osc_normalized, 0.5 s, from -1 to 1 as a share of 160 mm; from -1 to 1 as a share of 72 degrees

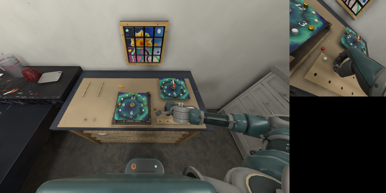R 423 -155 836, 0 0 -100, 100 0 0, 3, tips 16 37 123, 24 53 124, 6 58 125, -10 40 61, -21 40 56. Base. Head 0 54. Camera 126 -4 1441, 59 0 -81, 0 -100 0

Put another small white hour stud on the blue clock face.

[-0.004, 0.008, 0.095, 0.000, 0.000, 0.000, 1.00, 0.000, 0.000, 0.000, 0.000, 0.000, 0.000, 0.000, 0.000, 0.000, 0.001, 0.005, -0.028, -0.005, 0.007, -0.023, 0.000, 0.000, 0.000, 0.000, 0.000]
